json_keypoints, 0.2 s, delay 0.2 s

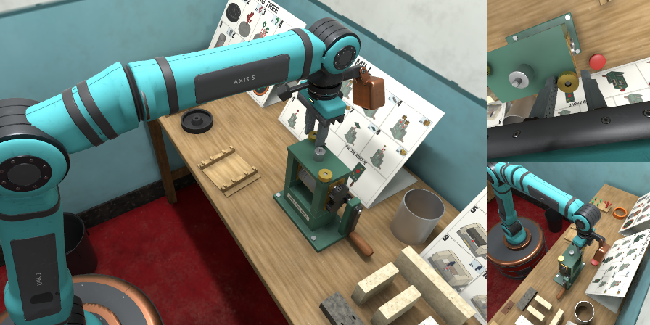R 749 -172 219, 0 0 -100, 25 97 -1, 35. Camera 226 -553 800, 43 53 -73, 77 -64 0
{"arm": {"points": [749.3, -171.8, 338.6, 741.9, -199.0, 218.7, 755.7, -145.8, 218.4]}}

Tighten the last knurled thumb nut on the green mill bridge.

{"arm": {"points": [748.6, -172.3, 338.4, 765.0, -195.1, 218.5, 732.2, -150.9, 218.3]}}
